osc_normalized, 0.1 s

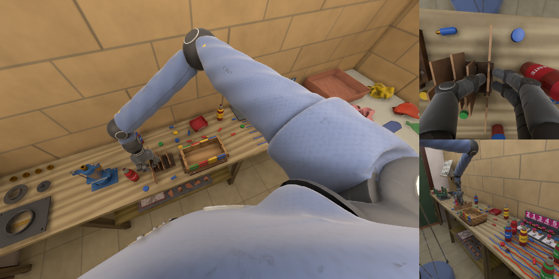R 552 233 892, 0 0 -100, -13 99 0, 12, tips 0 -18 176, 15 16 178, -15 16 178. Base. Head -15 57. Camera 126 -19 1725, 52 -14 -84, -26 -97 0

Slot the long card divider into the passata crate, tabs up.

[0.000, 0.000, 0.000, 0.000, 0.000, 0.000, 0.91, 0.000, 0.027, -0.001, 0.000, -0.025, 0.000, 0.000, -0.025, 0.000, 0.000, 0.000, 0.000, 0.000, 0.000]
